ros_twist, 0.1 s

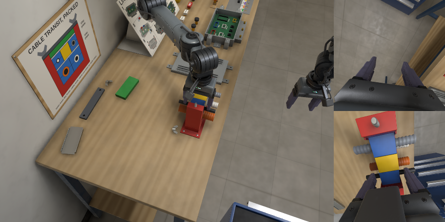R 308 -253 133, 0 0 -100, 74 67 0, 78. L 489 81 120, 0 0 -100, -58 -81 0, 70. Base. Camera 767 -626 894, -51 27 -81, 47 88 0

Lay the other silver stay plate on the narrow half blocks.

right_twist: {linear: {x: -0.002, y: -0.005, z: 0.103}, angular: {x: 0.00, y: 0.00, z: -0.05}}
right_gripper: {position: 0.078}
left_twist: {linear: {x: 0.000, y: 0.000, z: 0.000}, angular: {x: 0.00, y: 0.00, z: 0.00}}
left_gripper: {position: 0.070}
cmd_vel: {linear: {x: 0.000, y: 0.000}, angular: {z: 0.00}}
